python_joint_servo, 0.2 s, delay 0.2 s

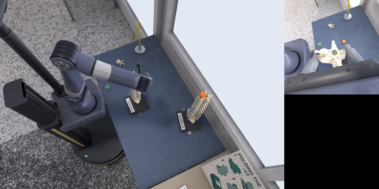R joints 33 20 91 35 94 -128, 396 -64 388, 0 67 -74, 100 0 0, 74. Torso joints 535. Base. Camera 253 -581 1287, 14 40 -91, 92 -39 -3
arm.servo_j([0.567, 0.346, 1.595, 0.604, 1.638, -2.233])
arm.gripper.move(0.074)
torso.move(0.535)
base.move(0.000, 0.000, 0.000)

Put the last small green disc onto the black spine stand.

arm.servo_j([0.567, 0.347, 1.594, 0.604, 1.638, -2.233])
arm.gripper.move(0.089)
